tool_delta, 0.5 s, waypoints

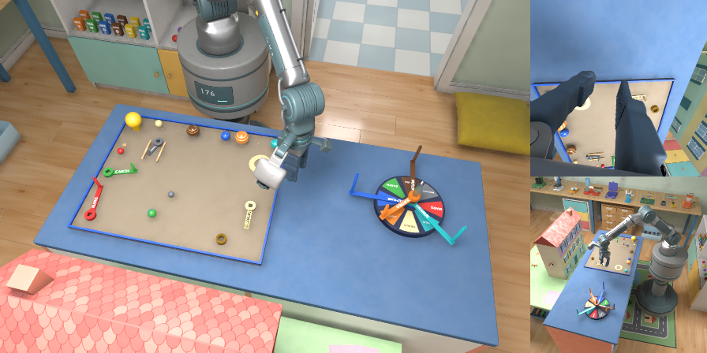R 60 853 578, -5 99 -9, -47 -10 -87, 37. Base. Camera 1009, -1 83 56, 100 1 0

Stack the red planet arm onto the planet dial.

R336600545501496536500 B500500500
